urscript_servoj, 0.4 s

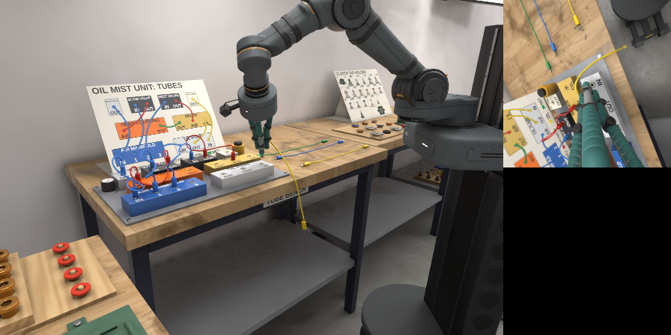R joints -34 20 43 80 -53 83 126, 599 47 919, -5 -48 -87, -85 48 -21, 15. Torso joints 715. Base. Camera 566 995 1184, 6 -94 -33, -100 -7 0
servoj([-0.5871, 0.3470, 0.7589, 1.3987, -0.9249, 1.4437, 2.1921])
rq_move(226)
set_torso([0.715])
set_base([0.000, 0.000, 0.0000])

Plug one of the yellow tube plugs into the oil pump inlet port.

servoj([-0.5889, 0.3457, 0.7902, 1.3896, -0.9201, 1.4210, 2.2146])
rq_move(255)
